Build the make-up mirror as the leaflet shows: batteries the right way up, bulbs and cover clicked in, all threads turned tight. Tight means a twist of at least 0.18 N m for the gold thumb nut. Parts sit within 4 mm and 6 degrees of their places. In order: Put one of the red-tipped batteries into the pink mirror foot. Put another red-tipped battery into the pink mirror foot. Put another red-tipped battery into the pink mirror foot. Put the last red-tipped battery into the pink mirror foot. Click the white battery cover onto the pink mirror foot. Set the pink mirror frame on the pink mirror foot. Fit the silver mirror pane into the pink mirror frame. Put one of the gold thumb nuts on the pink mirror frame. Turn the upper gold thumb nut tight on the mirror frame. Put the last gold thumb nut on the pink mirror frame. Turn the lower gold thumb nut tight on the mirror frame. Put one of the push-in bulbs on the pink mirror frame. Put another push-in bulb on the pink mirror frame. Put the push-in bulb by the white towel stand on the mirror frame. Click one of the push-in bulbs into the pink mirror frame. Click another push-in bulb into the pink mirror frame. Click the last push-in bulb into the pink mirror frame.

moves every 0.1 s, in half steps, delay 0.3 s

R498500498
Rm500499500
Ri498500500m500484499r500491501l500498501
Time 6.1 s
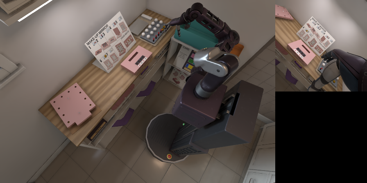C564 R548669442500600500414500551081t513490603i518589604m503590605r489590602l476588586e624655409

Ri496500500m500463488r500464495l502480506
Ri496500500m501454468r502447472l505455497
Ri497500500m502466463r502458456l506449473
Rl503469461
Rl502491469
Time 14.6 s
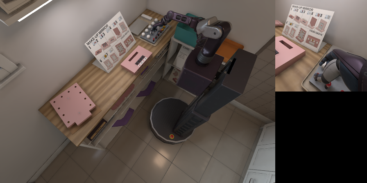C564 R525727503480588456409500542016t512519604i513559605m505537562r492534556l482533550e605681471

hold
hold
hold
hold
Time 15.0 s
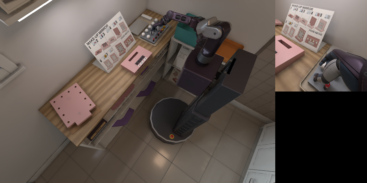C564 R524727503480588457409500542016t512519604i513559605m505537562r492534556l482533550e605681471

R500498496
hold
hold
R498508496
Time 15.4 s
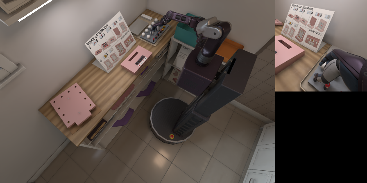C564 R524727503480588457409500542016t512519604i513559605m505537562r492534556l482533550e605681471

R498516496
R498518498
R498514498502502498500
R498508498
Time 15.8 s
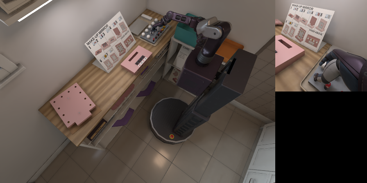C564 R524729503480588457409500542016t512519604i513559605m505537562r492534556l482533550e605682471

R500502496500500500500
hold
R500498498
R500500498
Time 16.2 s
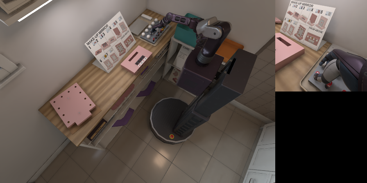C564 R524731503480588458409500542016t512519604i513559605m505537562r492534556l482533550e605682471

R500514498
R502528498500498500500t500504500i499496500
R502532498
R502526498t500504500i500495500
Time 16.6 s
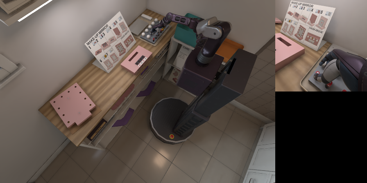C564 R524732503480588457409500542016t512519604i513559605m505537562r492534556l482533550e604683470

R500514498t500503500i500495500
Rt500503500i500495500
Rt500503500i500495500
Rt500503500i501495500
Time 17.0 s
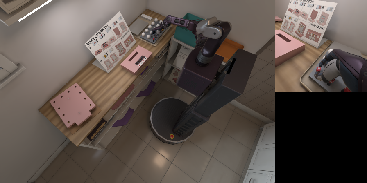C564 R525738503481588457409500541009t512524604i513554605m505537562r492534556l482533550e603686470

Rt500503500
Rt501504499i501495498
R500496498t501510497i501490496m500500498r500500498l501500498
R500480498t501514495i502486494m500500497
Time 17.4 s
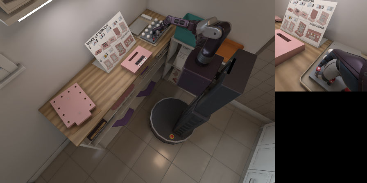C564 R525738503481588457409500541005t512526604i513550606m505537562r492534556l482533550e603686470

R500458498r500500497
R498440494504500500500t502514495i503486494m500500497l501500498
R497432490508496501500r500500498
R494448479518490501500i502486495m500500497r500500498l500500498
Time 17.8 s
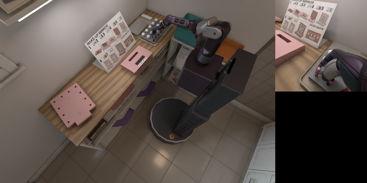C564 R525734503481588457409500541003t512527604i513548605m505537560r492534553l482533548e604684470

R491472467528486502500
R489490461532484503500m500500497r500500498l500500498
R489500459534484503500
R487504459536482503500t502513496m500500498r500500498l500501498
